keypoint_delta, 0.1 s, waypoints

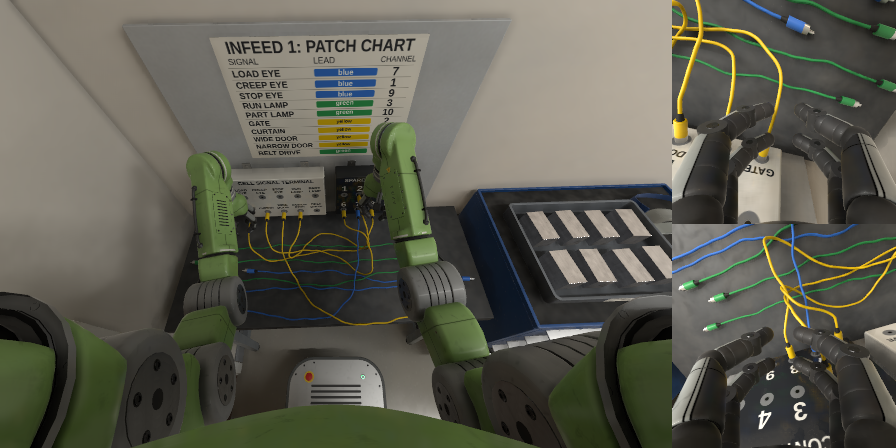R 119 613 438, -1 100 0, -97 -1 26, 19, tips 18 -18 147, 18 18 147, -18 18 147, -18 -18 147. L -298 686 430, 0 100 0, -95 0 -30, 19, tips 19 17 147, 18 -18 146, -18 -18 146, -18 18 147. Base. Head 0 57. Camera 796, 0 84 54, 100 0 0

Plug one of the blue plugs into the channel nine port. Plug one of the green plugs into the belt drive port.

R576520462489500487511500510t500500500i500500500m500500500r500499500 L477510470505500485497500517t500500500i500500500m500499501r500500500 B500500500 E499499
